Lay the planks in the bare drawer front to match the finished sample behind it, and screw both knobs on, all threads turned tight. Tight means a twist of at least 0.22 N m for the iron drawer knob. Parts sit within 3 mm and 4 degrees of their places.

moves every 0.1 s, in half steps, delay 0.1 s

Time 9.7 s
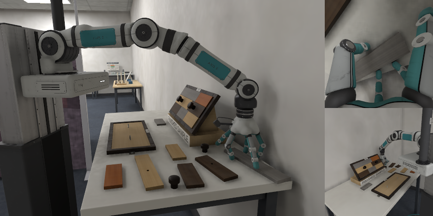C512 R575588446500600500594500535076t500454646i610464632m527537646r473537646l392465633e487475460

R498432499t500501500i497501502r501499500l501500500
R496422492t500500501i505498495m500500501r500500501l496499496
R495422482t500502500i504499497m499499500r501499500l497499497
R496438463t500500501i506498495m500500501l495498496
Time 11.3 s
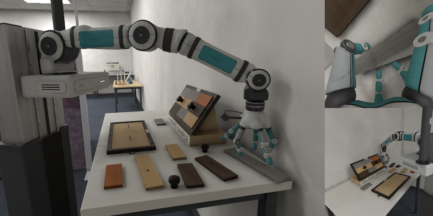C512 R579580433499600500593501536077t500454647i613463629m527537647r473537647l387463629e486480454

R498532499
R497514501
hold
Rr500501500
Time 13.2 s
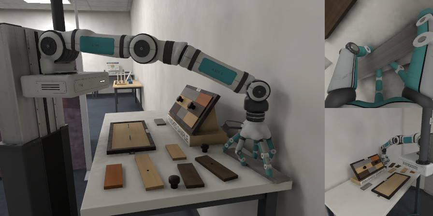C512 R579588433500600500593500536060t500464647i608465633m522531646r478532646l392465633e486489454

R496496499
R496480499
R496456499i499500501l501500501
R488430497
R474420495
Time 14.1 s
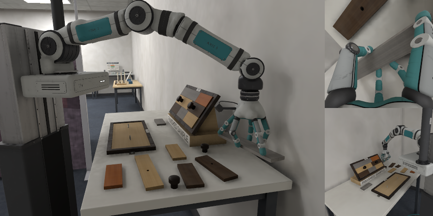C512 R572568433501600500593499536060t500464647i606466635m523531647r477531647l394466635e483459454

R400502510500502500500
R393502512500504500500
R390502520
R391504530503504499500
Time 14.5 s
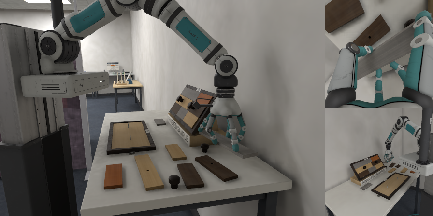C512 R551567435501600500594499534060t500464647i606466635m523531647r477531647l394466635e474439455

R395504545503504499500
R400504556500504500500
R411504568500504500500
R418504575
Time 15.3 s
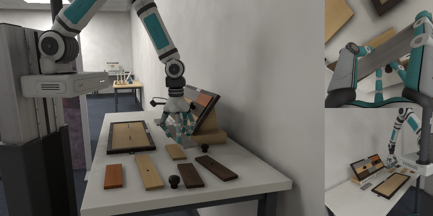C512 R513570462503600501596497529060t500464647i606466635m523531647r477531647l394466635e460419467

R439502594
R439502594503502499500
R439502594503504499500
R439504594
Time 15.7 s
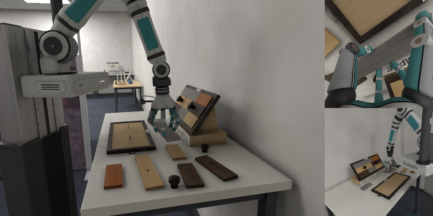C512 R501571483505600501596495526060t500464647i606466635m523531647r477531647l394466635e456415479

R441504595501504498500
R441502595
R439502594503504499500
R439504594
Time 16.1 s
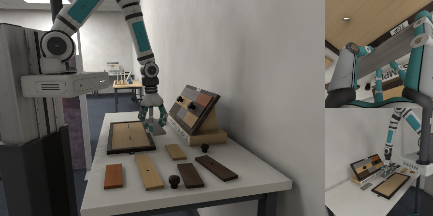C512 R488572504506600500597494524060t500464647i606466635m523531647r477531647l394466635e451414491

R439504594503502499500
R439502594501504498500
R443508589
R447518582502502501500
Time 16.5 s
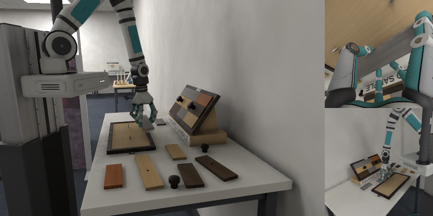C512 R476573524507600501598493521060t500464647i606466635m523531647r477531647l394466635e444414505

R462528556502502501500
R483534525
R497528505
R499514497
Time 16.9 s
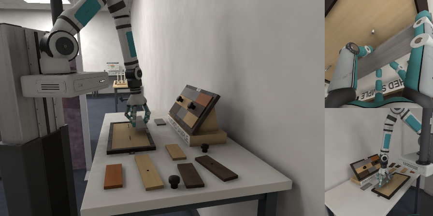C512 R468578537507600500598493520060t500464647i606466635m523531647r477531647l394466635e442418515

hold
hold
hold
hold
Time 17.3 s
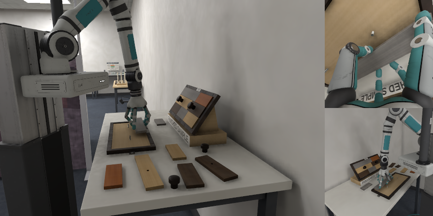C512 R468580537506600501598493520060t500464647i606466635m523531647r477531647l394466635e444420516

hold
R499496497
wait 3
R497500498
R494502498
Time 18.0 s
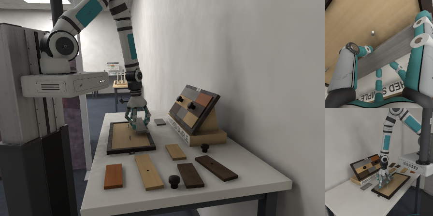C512 R468580537507600501598493520060t500464647i606466635m523531647r477531647l394466635e444419516

R494508498
R497512498
R499510497
R499506497
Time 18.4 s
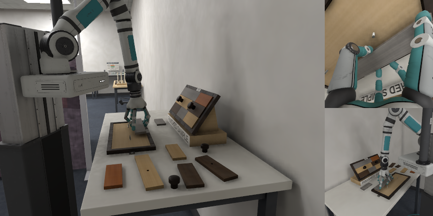C512 R467582536506600501598493520060t500464647i606466635m523531647r477531647l394466635e444421517

R498502499
R498500499
hold
hold
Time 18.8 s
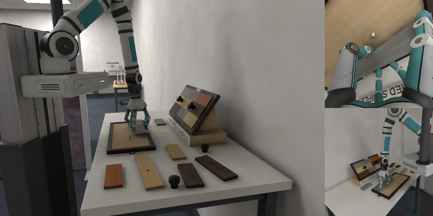C512 R467583536506600501598493520060t500464647i606466635m523531647r477531647l394466635e445422518

Rt500502500m500498500r499499500
Rt500501500m500499500r500499500
Rt500499500m500501500r500501500
Rm501501500r500501500
Rt500499500m501501500r499501500
Rt500499500m501501500r499501500
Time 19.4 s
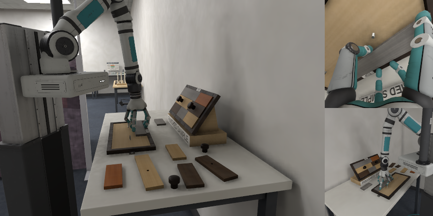C512 R467583536507600501598493520061t500463647i606466635m523532647r477532647l394466635e445422518

Rt500497500i502499498m501501500r499501500l498499499
Ri504499496l496499497
Ri505498495l495498496
Ri505498496l496499496
Ri503499498l497499497
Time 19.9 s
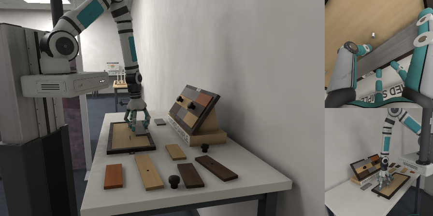C512 R467583536506600501598493520066t500460647i610464631m524533647r476533647l390464632e445422518

R503498499i502500499
R509498501
R509500501l499500499
R506500499
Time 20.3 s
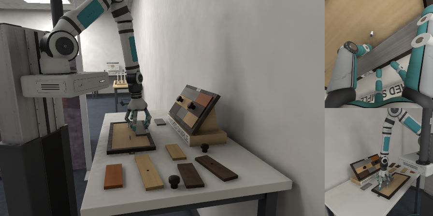C512 R469583537506600501598493520066t500459647i613464629m524533647r476533647l388464630e446422518

R503498499
hold
Rt500502499
hold
R498496499t500503499
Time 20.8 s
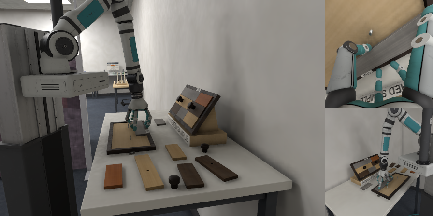C512 R469583537506600501598494520067t500458647i613464629m524533647r476533647l387464629e446422518

R497482498
R497464493
R498452470
R502452443t500499500m500501500
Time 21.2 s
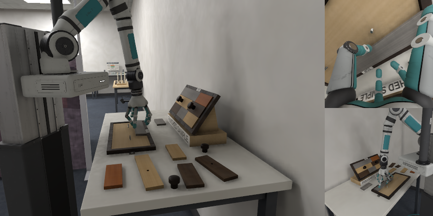C512 R469578536507600501598493520065t500460646i613464629m524533647r476533647l387464629e444419515

R508468416
R510488399499500502500t500498501r499501500
R511498390m501501500
R510498389499500502500t500498500
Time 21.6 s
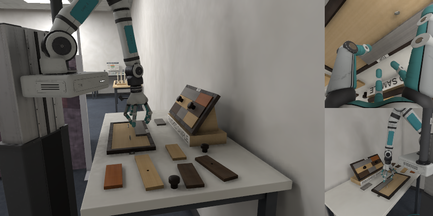C512 R471573517506600501598494520067t500459647i613464629m524534647r476533647l387464629e443413503

R510498389499500502500r499501500
R511498387499500502500
R513498388499500502500t500499500m501501500r499501500
R511496387t500499500
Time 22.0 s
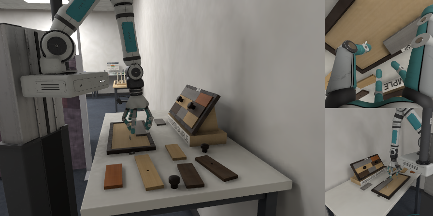C512 R473573494505600501598495520070t500457647i613464629m525534647r475534647l387464629e448411489

R508496387499500502500t500499500r499501500
R504498387t500499500
R499500386499502502500t500499500m501501500
R493502385
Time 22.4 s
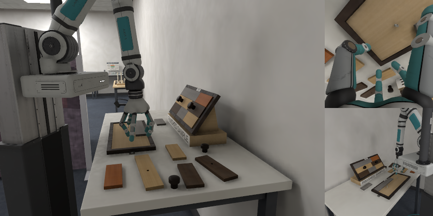C512 R475573470503600501598496520072t500456647i613464629m526535647r474535647l387464629e450411473

R485502386498500503500
R479500387
R474500388
R470500391497500501500
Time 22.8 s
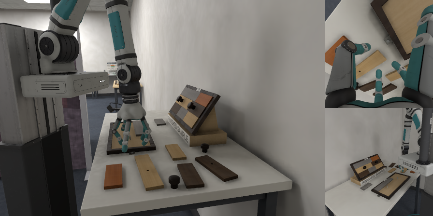C512 R472573446502600501598498520073t500456647i613464629m526536647r474536647l387464629e448411457

R463500393
R462500395498500503500
R462506402
R469514414
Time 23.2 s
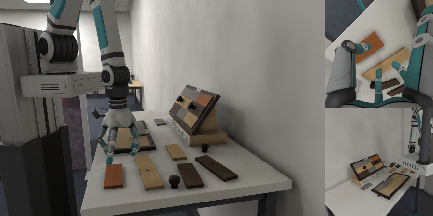C512 R464573424501600501598499520073t500456647i613464629m526536647r474536647l387464629e442412442

R480526448
R492532480
R498522496
hold
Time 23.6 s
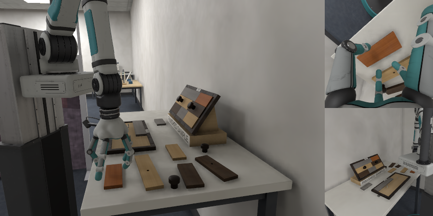C512 R461579415500600501598499520073t500456647i613464629m526536647r474536647l387464629e441417433

R499500502
hold
hold
R497498501
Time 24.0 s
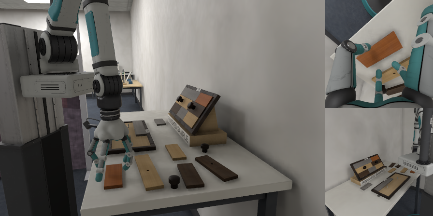C512 R461579415500600500598500520073t500456647i613464629m526536647r474536647l387464629e442418432

R496498502
hold
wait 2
R498518499
R498538499
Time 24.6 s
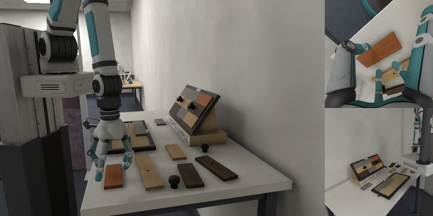C512 R461579415500600500598500520073t500456647i613464629m526536647r474536647l387464629e442418432

R498540499
R498530499
R497516501
hold
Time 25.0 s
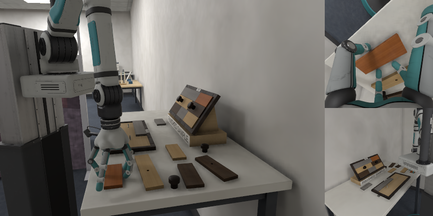C512 R461587415500600500598500520073t500456647i613464629m526536647r474536647l387464629e446424428

Rr500501500
Rt500502500m498498500r502498500
Rt500505500m496495500r504496500
Rt500505500
Rt500505500m496495500r503495500
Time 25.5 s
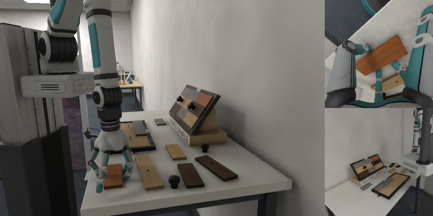C512 R461587415500600500598500520069t500457647i613464629m525535647r475534647l387464629e447425427

Rt500505500m496495500r503495500
Rt500505500m496495500r503495500
Rt500501500m498498500r501499500
Rt500503499i499500501m499498499r501498499l502500502
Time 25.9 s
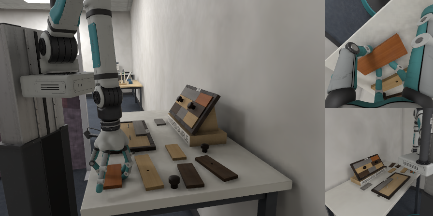C512 R461587415500600500598500520058t500462647i613464629m521530648r479530647l387464629e447424427

Ri498500502l504501503
Ri497501502l505501504
Ri497501502l505502504
hold
Rt500502499i497501503m499497499l502501502
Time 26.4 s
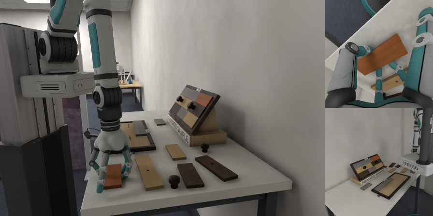C512 R461587415500600500598500520058t500463647i609465632m521530647r479530647l392465633e447425427

R500496500
R500478500
R499456502
R500436517i501500499m500498499l501500501
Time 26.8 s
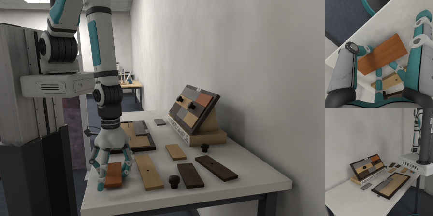C512 R461584415500600500598500520058t500462647i607466635m521529647r479530647l394466635e446423428

R506430538
R515452568
R521480594i499500501r500498499
R522496607
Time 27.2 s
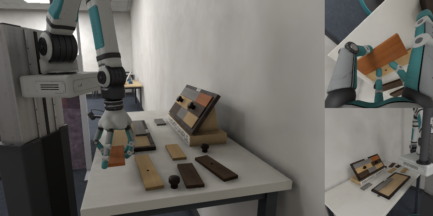C512 R463573425500600500598500520058t500462647i608465634m522529646r479530647l394466635e441413440

R523500609
R525500610i501499499
R525498610
R523498609
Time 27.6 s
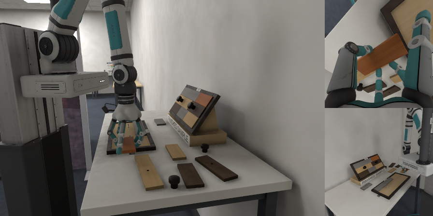C512 R469573449500600499598500520058t500462647i607465635m522529646r479529646l395466635e447411454

R523498609
R523500609
R523502609
R521508601
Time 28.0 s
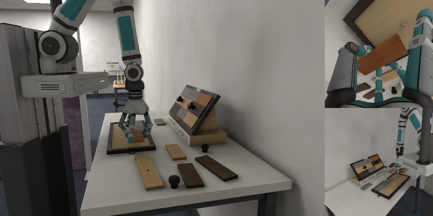C512 R474573472500600499598500520058t500462647i608465634m522529646r479529646l395466635e450411471

R520518585
R510530550
R503534517
R499522502
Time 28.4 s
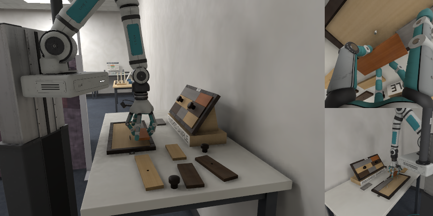C512 R477578487500600499598500520058t500462647i608464634m522529646r479529646l395466635e455415483

hold
R498500499
hold
hold
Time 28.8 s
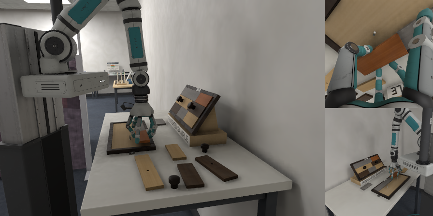C512 R477580487500600500598500520058t500462647i608464634m522529646r479529646l395466635e458417484

R498500499
R499502497
R499506497
R498510499
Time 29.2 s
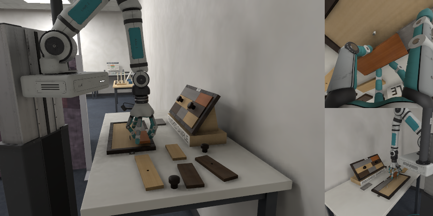C512 R478581487500600500598500520058t500462647i608464634m522529646r479529646l395466635e458418484

R497508501
R497504501
R497502501
R498502499
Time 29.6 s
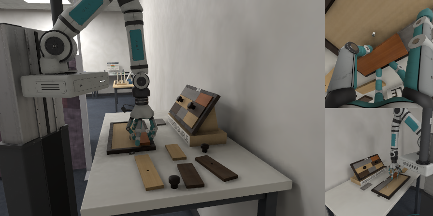C512 R478582487500600500598500520058t500462647i608464634m522529646r479529646l395466635e460419484

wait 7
Rt500502500m500499500r500499500
Rt500499500m500499500r500499500
Rm500501500r500501500
Rm501501500r499501500
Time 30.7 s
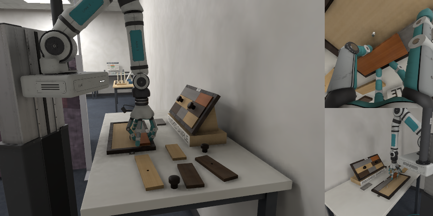C512 R478583487500600500598500520059t500461647i608464634m522529646r479529646l395466635e460420484

Rt500499500
Ri501500499m502502500r498502500l498499498
Rt500499500i503499497r498502500l495499496
Ri504499497m501502500l494498495
R501498498
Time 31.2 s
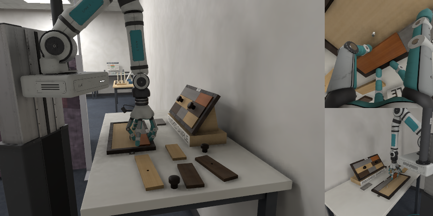C512 R478583487500600500598500520063t500460647i608465634m523531646r477531646l393465634e460420484

R506498499r500501500l497499497
R510500499i503499497
R507500500
R503498499i501500499
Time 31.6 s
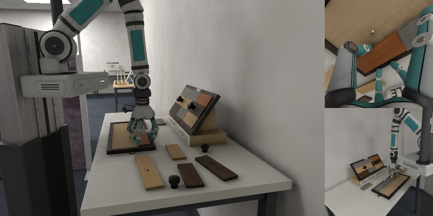C512 R479583487500600500598500520065t500459647i612464630m524532647r476533647l388464630e460420484

R500498500500500500500
hold
Rt500502499
hold
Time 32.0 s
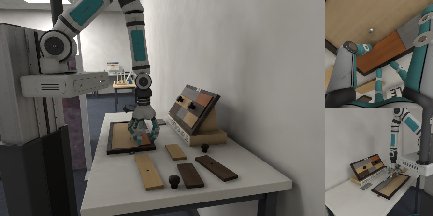C512 R480583488500600500598500520066t500458647i612463629m524532647r476533647l388463629e461420484

R497490498
R495474497t500503499
R502460487t500501500
R515452467t500499500
R530460441500502500500m501501500r499501500
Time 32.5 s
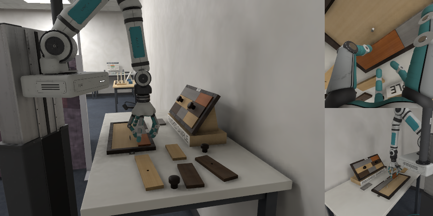C512 R480578487500600500598500520064t500461646i612463629m524532647r477533647l388463629e456416483

R545480419
R551494409500502500500t500499500m501501500r499501500
R552500408499504502500
R552500408t500498500m501501500r499501500
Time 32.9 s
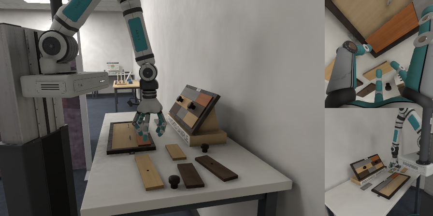C512 R489573471500600501598500519067t500459646i613464629m524533647r476534647l388463629e455414472

R554498406498502499500
R552498405m501501500r499501500
R551498406498502499500
R552498408t500499500m501501500r499501500
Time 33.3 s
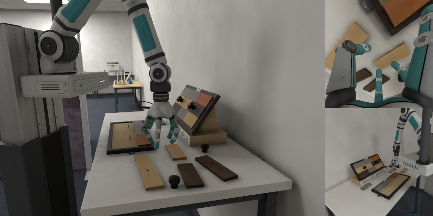C512 R501573451500600501599500517069t500457646i613464629m525534647r475534647l388463629e458418460

R552498408498504499500
R552500408t500499500m501501500r499501500
R552500408
R550502411500502500500t500499500m501501500
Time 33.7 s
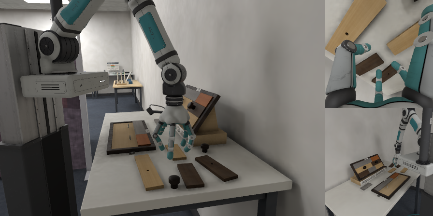C512 R512573431500600500599500515072t500456646i613464629m526535647r474535647l388463629e461424450

R545510419
R532520442498502499500m500501500r500501500
R515530474
R502526494
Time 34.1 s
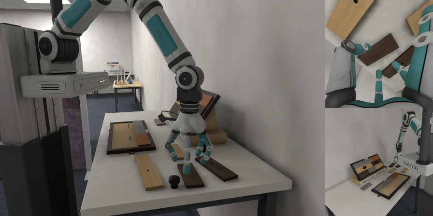C512 R522576415500600501599500514073t500455646i613464629m527536647r474536647l388463629e465433442

hold
hold
hold
hold
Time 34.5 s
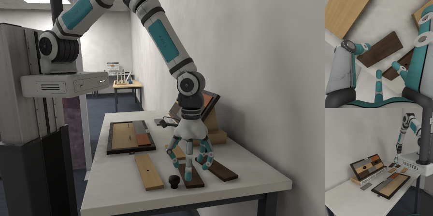C512 R522579414500600500599500513074t500455646i613464629m526536647r474536647l388463629e466435441

hold
R499500502
hold
R499498502
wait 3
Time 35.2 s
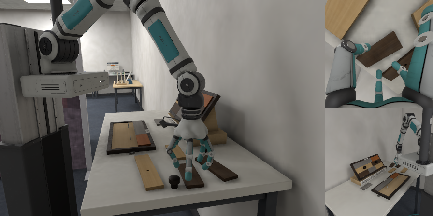C512 R523579414500600500599500513074t500455646i613464629m526536647r474536647l388463629e467435441

R497518501
R497536501
R498540499
R498530499
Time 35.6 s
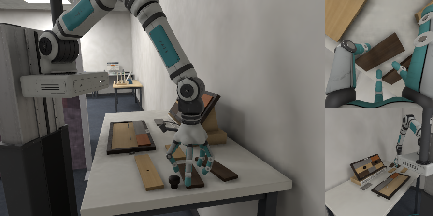C512 R522584414500600500599500513074t500455646i613464629m526536647r474536647l388463629e468438440

R496516499
hold
hold
Rt500501500m499499500r501498500
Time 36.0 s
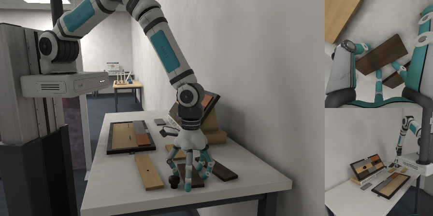C512 R522588414500600500599500513074t500455646i613464629m526536647r474536647l388463629e470441440

Rt500504500m497496500r503496500
hold
Rt500504500m497496500r503496500
Rt500504500m497496500r503496500
Rt500504500m497496500r503496500
